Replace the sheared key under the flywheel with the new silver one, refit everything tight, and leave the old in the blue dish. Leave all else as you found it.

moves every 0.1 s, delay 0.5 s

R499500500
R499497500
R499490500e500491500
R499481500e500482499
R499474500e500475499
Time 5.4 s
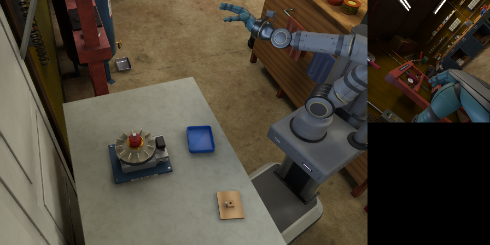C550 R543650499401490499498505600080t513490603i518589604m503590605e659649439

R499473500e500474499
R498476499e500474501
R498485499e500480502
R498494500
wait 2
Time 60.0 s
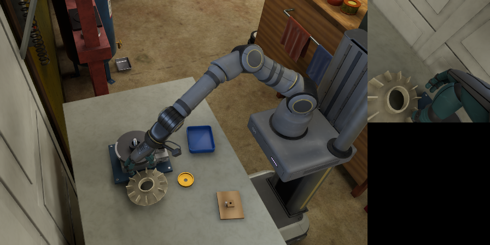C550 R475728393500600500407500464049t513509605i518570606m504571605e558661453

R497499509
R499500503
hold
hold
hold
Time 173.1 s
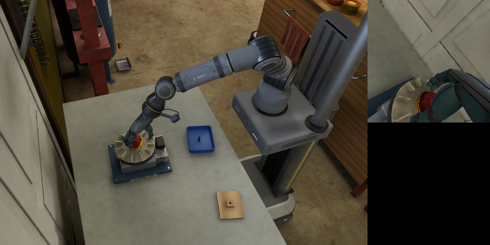C550 R473723414500600499417499445061t512503605i518576606m504576605e567651444

R497501504497482502500t500499500i500499500m500499500
R499500502499491501500t500499500
hold
R500500500500499500500
hold
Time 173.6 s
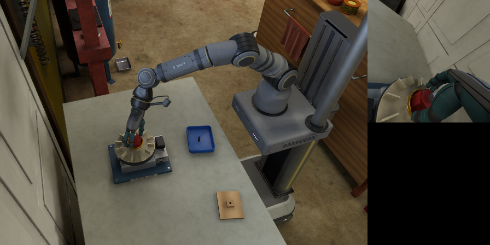C550 R468724417496599490458490410052t513507605i518573606m504573605e554656454

hold
R500500501500505500500
R500500500500509500500
R500500500500515500500
R500499500500518500500t500502500i500498500m500497500
R500500501500518500500t500508500i500493500m500491500
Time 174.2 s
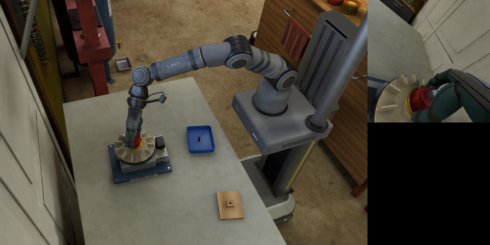C550 R468725417496599489470488405052t513507605i518572606m504572605e549659457

R500499501500515500500t500511500i500489500m500488500
R500499500500509500500t500511500i500489500m500488500
Rt500511500i500487500m500496500
Rt501504499i500497499m500498499
Rt502516496i500492497m500495497
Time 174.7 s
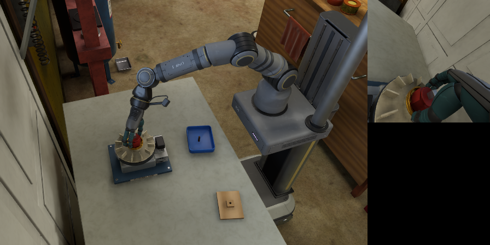C550 R468725417494599489453488413050t513508605i518571606m504570605e553656455

Rt503529491i499484494m500490496
Rt504536488i499478493m500487496
Rt504535488
R499500501499501501500t505536487i499477493m500486496
R499500501499507501500
R500500501499515501500
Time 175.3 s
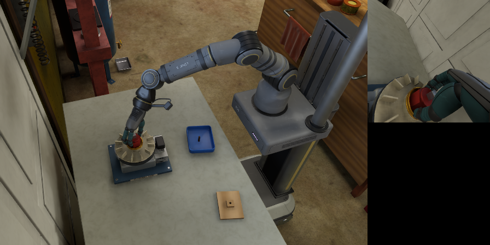C550 R468725417493599490444488418037t512513605i518563605m504563605e556653454

R499500500499529500500
R500501500500541500500
R500501501500550500500
R500501501500550501500t509528492i500484496m500489497
R499500501499542501500t504509499i500494499m500496499
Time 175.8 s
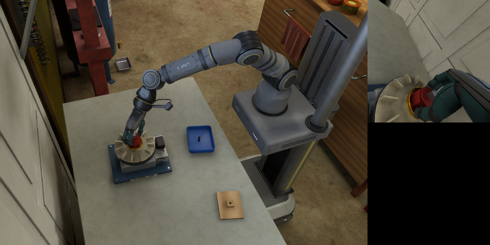C550 R468725417493599491440488421036t511514605i517562605m503563605e556653454

R499499501499530502500t502499500i499501500m500499500
R499498501500517501500t501497500i498501500m500502500e514522471
Rt501497500i498502500m500503500
Rt501497500i499502500m500504500
Rt502494500i500505500m500506500
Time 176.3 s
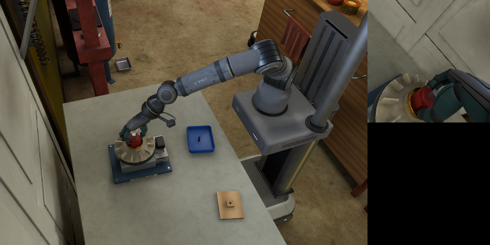C550 R468725417490599497405489471034t506515604i519561605m503563606e568652442

Rt503492500i500511500m500509500
Rt504495500i500509500m500506500
Rt504499501i500503500m500502500
R500501500i500498500
Rt502502500
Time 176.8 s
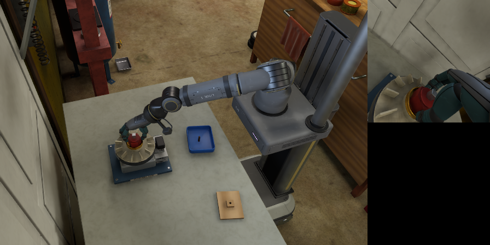C550 R468724417488599499401488492042t507511604i517565605m503566606e574660429

hold
hold
hold
hold
R499499501t500496500i500504500m500504500
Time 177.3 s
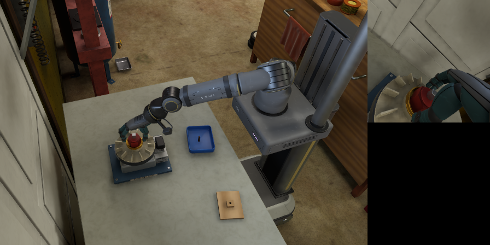C550 R468725417488599499401488492053t512506605i518572606m503572606e574660429

R499497501e502502498
R500493501e503503496
R500488501t500498500e505502496
R501480501e506500497
R503474502500499500500e508497498
R510470506500496499500e512488504
R518470511500492498500
R528472517501488497500
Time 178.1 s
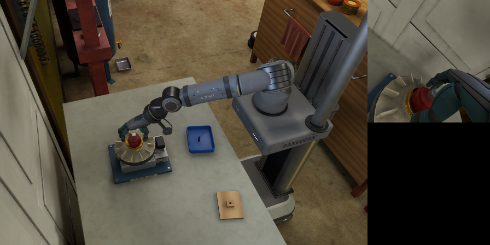C550 R468724417488599499401488491058t512504604i518575606m503575606e574660429

R535475521501484496500
R541477524502482495500
R542479525502481494500
R540481524502482494500
R535484521501485495500
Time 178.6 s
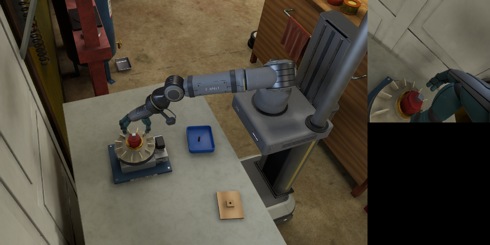C550 R471713419489599499401489487060t512503604i518575606m503576606e579657429

R526488515501489496500
R517493510501493497500e509490520
R508496505501496498500
hold
hold
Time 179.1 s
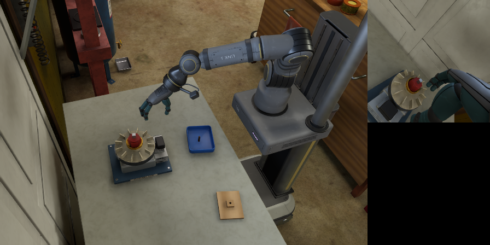C550 R488703428496600499408496462060t512503604i518575606m503576606e590641445

hold
hold
hold
hold
hold
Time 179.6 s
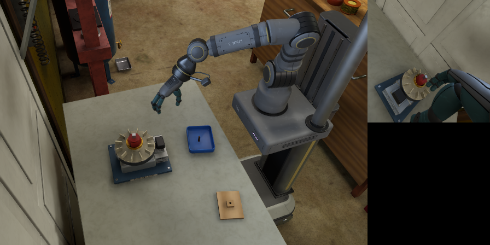C550 R496700433499600500413499452060t512503604i518575606m503576606e594636454

hold
hold
hold
hold
hold
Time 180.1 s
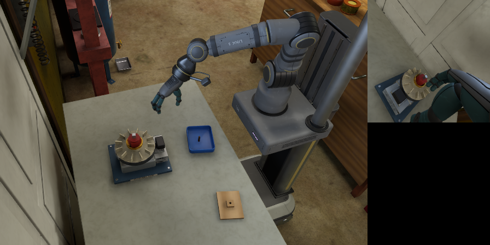C550 R496700433500600500412500452060t512503604i518575606m503576606e594636454

hold
hold
hold
hold
hold
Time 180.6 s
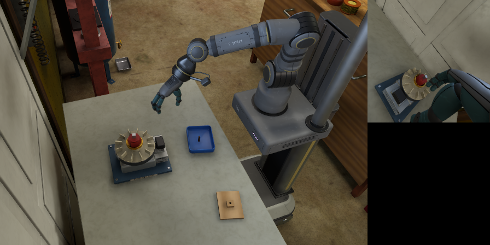C550 R496700433500600500412500452060t512503604i518575606m503576606e594636454

done
